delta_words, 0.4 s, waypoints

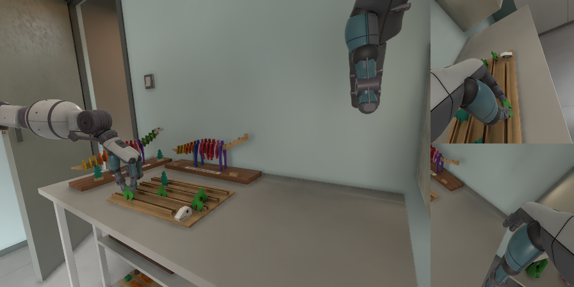R 234 12 359, 0 100 0, 51 0 86, 119, tips 21 -14 152, 30 130 154, 6 130 155. L -312 265 728, -1 100 0, -97 -1 25, 2, tips 22 -40 153, 24 -71 155, 9 -55 84. Base. Camera 338, -1 18 98, 100 6 0

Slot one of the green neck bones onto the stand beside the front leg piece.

R near 1 tipaway 0 L right 43 up 65 away 32 ccw 9 close 2t501490497i501510497m500500495 B500500500
